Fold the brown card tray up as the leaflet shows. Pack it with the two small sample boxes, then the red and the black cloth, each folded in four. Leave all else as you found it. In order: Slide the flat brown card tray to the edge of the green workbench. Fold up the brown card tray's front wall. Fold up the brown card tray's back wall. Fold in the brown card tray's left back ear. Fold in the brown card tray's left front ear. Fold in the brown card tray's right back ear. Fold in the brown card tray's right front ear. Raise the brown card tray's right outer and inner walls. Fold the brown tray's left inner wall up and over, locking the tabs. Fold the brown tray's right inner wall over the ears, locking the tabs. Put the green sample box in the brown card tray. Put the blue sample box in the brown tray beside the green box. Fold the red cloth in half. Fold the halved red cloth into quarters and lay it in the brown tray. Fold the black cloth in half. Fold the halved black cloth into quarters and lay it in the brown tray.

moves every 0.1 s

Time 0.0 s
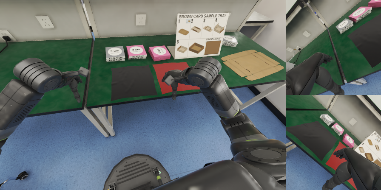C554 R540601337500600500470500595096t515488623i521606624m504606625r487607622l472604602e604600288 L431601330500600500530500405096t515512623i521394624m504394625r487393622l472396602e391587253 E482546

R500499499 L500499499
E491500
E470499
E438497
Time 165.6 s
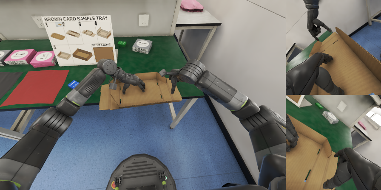C554 R546615353500600500503500600062t515494624i515599626m506544574r490540566l478539560e610587286 L490627350503600501402503481096t515512622i521395624m504394625r488394622l472396603e421594286 E494546

R525496477499508499500
R520497476500508500500
R514501476499507500500
R507512480
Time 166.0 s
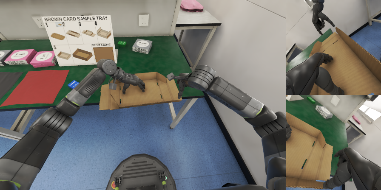C554 R555614344500600500513500599062t515494624i515599626m506544574r490540566l478539560e617585279 L490627350503600501402504482096t515512622i521395624m504394626r488394622l472396603e421594286 E494546

R502521486
R498523498
R496516509500500500500
R496507516
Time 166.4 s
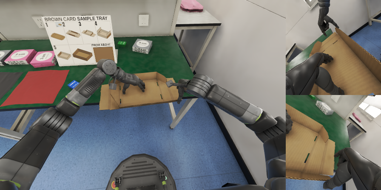C554 R555622342500600500514500599062t515494624i515599626m506544574r490540566l478539560e617588276 L490627350503600501402504482096t515512622i521395624m504394626r488394622l472396603e421594286 E494546

R496499518 Lm499501500
R495495518
R494494518
R492494517 Lt500495501
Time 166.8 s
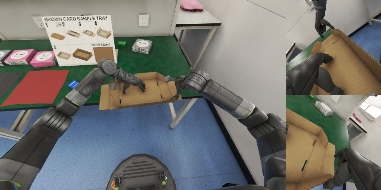C554 R553621349500600499514501599063t515494624i515599626m506544574r490540566l478539560e613589280 L490627350503600501402503481096t515512622i521395624m504394625r488394622l472396603e421594287 E494546

R490494516t500501501
R488494515
R487494513t501502501
R485495512
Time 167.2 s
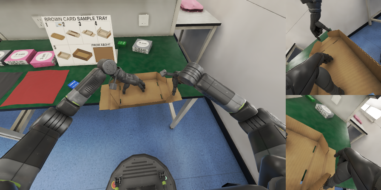C554 R549619355500600499514501599062t514494625i515599626m506544574r490540566l478539560e608589286 L490627350503600501402503481096t515512622i521395624m504394625r488394622l472396603e421594286 E494546

R484496510t501502500e486499514
R483496508 Lm499502501
R482496506t501501499
R481497505
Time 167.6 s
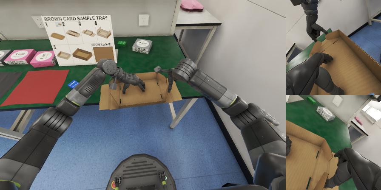C554 R542617358500600499514501599060t515496625i515599626m506544574r490540566l478539560e602589291 L490627350503600501402503482096t515512622i521395624m504394625r488394622l472396603e421594286 E494546

R481498503
R481499500 Lm499502502
R482499498t500499500
R483499497
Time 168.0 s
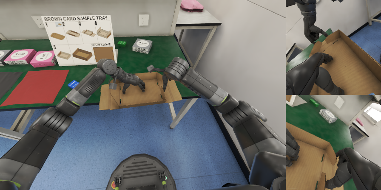C554 R535617358500600499514500599060t515496624i515599626m506544574r490540566l478539560e597590294 L490627350503600501402503481096t515512622i521395624m504394625r488394622l472396603e421594286 E494546

R484500496
R486500495t501499500
R488501494
R493500496
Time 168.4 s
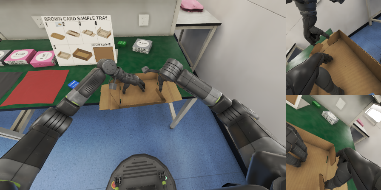C554 R530617357500600500514500599062t515494624i515599625m506544574r490540566l478539560e593592295 L490627350503600501402504481096t515512622i521395624m504394626r488394622l472396603e421594286 E494546

hold
Lt499495501
Lm498502500
hold
Rt501500501
